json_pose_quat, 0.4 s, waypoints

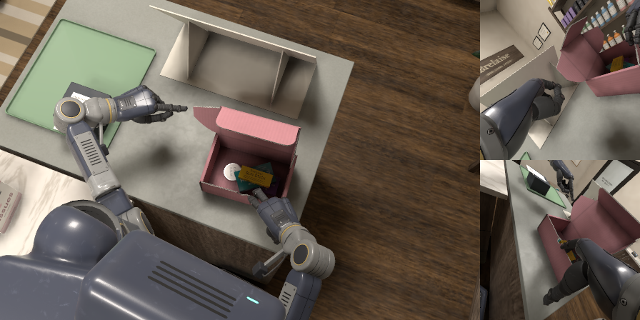R 335 4 960, 10 14 -99, 56 81 17, 96, tips 15 -12 123, 23 110 123, 5 110 124, -10 40 66, -22 39 60. L 449 352 1000, 38 -34 -86, -64 58 -51, 0, tips 32 -78 94, 28 -106 124, 5 -40 64, -10 -38 59, -22 -38 55. Base. Camera 80 -52 2096, 30 15 -94, 46 -89 0
{"right": {"position": [0.335, 0.004, 0.960], "rotation": [0.027, 0.295, 0.952, 0.081], "gripper": 0.096, "thumb": [0.015, -0.012, 0.123], "index": [0.023, 0.110, 0.123], "middle": [0.005, 0.110, 0.124], "ring": [-0.010, 0.040, 0.066], "little": [-0.022, 0.039, 0.060]}, "left": {"position": [0.449, 0.352, 1.000], "rotation": [0.106, -0.393, 0.882, -0.239], "gripper": 0.000, "thumb": [0.032, -0.078, 0.094], "index": [0.028, -0.106, 0.124], "middle": [0.005, -0.040, 0.064], "ring": [-0.010, -0.038, 0.059], "little": [-0.022, -0.038, 0.055]}, "base": [0.000, 0.000, 0.000]}

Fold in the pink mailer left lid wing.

{"right": {"position": [0.335, 0.005, 0.951], "rotation": [0.019, 0.293, 0.954, 0.064], "gripper": 0.092, "index": [0.024, 0.103, 0.125], "middle": [0.007, 0.104, 0.126], "little": [-0.021, 0.039, 0.060]}, "left": {"position": [0.463, 0.355, 1.000], "rotation": [0.106, -0.387, 0.884, -0.238], "index": [0.029, -0.107, 0.122], "ring": [-0.010, -0.037, 0.059], "little": [-0.022, -0.037, 0.055]}}
